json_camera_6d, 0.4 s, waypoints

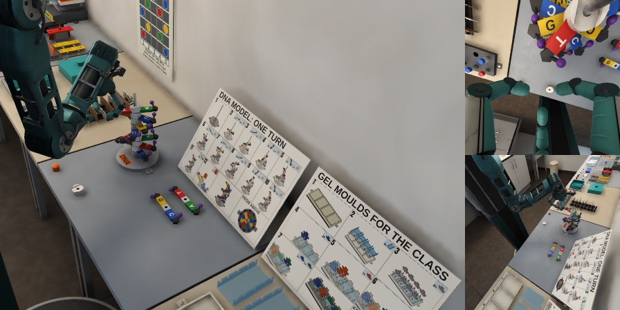R -400 -116 1423, -14 80 59, 42 59 -69, 46, tips 0 -31 136, 27 16 136, -27 16 137. Base. Camera 1016, 8 -79 -61
{"arm": {"position": [-0.400, -0.116, 1.423], "rotation": [0.897, -0.145, 0.418, 0.418, 0.588, -0.693], "gripper": 0.046, "thumb": [0.000, -0.031, 0.136], "index": [0.027, 0.016, 0.136], "middle": [-0.027, 0.016, 0.137]}, "base": [0.000, 0.000, 0.000]}

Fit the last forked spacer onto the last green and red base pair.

{"arm": {"position": [-0.430, -0.033, 1.419], "rotation": [0.569, -0.432, 0.700, 0.815, 0.409, -0.411], "gripper": 0.046, "thumb": [0.000, -0.032, 0.136], "index": [0.026, 0.015, 0.136], "middle": [-0.028, 0.016, 0.137]}, "base": [0.000, 0.000, 0.000]}
